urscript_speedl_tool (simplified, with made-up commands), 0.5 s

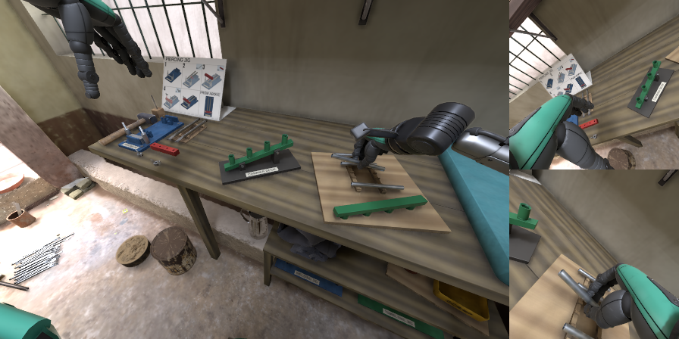R 282 321 382, 1 99 17, 14 -17 98, 7, tips 16 34 125, 24 57 125, 7 56 125, -10 42 56, -22 41 51. L -230 77 329, 0 100 0, -20 0 -98, 96, tips 15 12 123, 21 -106 124, 4 -106 125, -13 -107 122, -28 -104 102. Base. Camera 1257, -2 66 75, 100 4 0

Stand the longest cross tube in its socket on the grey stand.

right: speedl(in_tool([0.163, -0.041, -0.101, -0.16, 0.64, 0.31]), a=5)
right: rq_move(255)
right: set_thumb([0.000, 0.000, 0.000])
right: set_index([0.000, 0.000, 0.000])
right: set_middle([0.000, 0.000, 0.000])
right: set_ring([0.000, 0.000, 0.000])
right: set_little([-0.001, 0.002, 0.000])
left: speedl(in_tool([0.000, 0.000, 0.000, 0.00, 0.00, 0.00]), a=5)
left: rq_move(0)
left: set_thumb([0.000, 0.000, 0.000])
left: set_index([0.000, 0.000, 0.000])
left: set_middle([0.000, 0.000, 0.000])
left: set_ring([0.000, 0.000, 0.000])
left: set_little([0.000, 0.000, 0.000])
set_base([0.000, 0.000, 0.000])
